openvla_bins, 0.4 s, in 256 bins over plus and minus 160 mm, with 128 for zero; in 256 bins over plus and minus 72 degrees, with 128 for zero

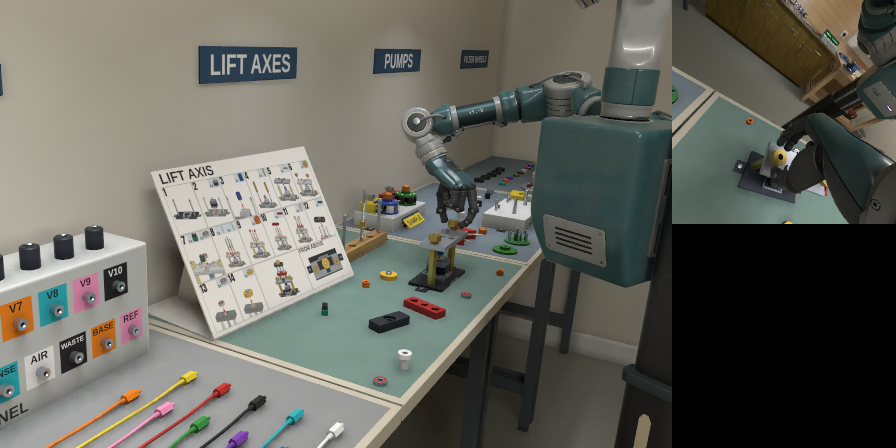R 261 -10 1481, -6 97 25, 79 19 -58, 32, tips 15 23 124, 24 70 126, 6 70 125, -10 41 65, -22 40 59. Base. Camera 504, 5 -96 -27

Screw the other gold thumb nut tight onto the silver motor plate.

128 129 127 132 44 104 84 128 128 128 128 128 128 128 128 128 128 128 129 129 128 129 128 128 128
